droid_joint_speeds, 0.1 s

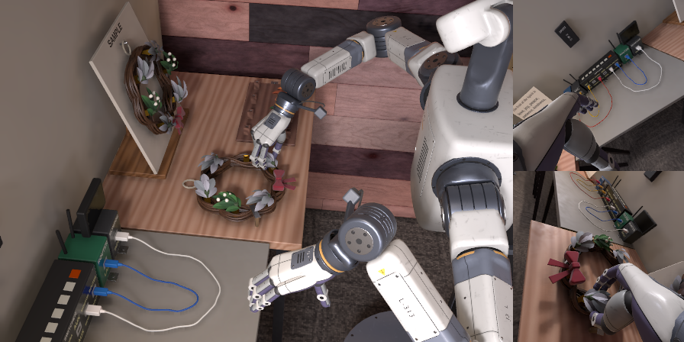R joints 54 69 -69 118 75 -46 -4, 477 -223 52, 4 1 -100, 63 77 3, 36, tips 8 22 123, 23 71 124, 6 74 124, -10 43 56, -22 42 51. L joints -14 76 52 131 83 -96 30, 380 402 283, 0 0 -100, -100 0 0, 96, tips 15 12 123, 21 -106 124, 4 -106 125, -13 -107 122, -28 -104 102. Torso joints 661. Base. Camera 371 1054 1141, 8 -75 -66, -99 -12 1

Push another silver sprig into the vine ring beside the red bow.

[-0.06, 0.02, -0.01, 0.00, -0.02, 0.07, 0.02, 0.78, 0.000, 0.000, 0.000, 0.000, 0.000, 0.000, 0.000, 0.000, 0.000, 0.000, 0.000, 0.000, 0.000, 0.000, 0.000, 0.00, 0.00, 0.00, 0.00, 0.00, 0.00, 0.00, 0.00, 0.000, 0.000, 0.000, 0.000, 0.000, 0.000, 0.000, 0.000, 0.000, 0.000, 0.000, 0.000, 0.000, 0.000, 0.000, 0.000, 0.000, 0.000, 0.00]
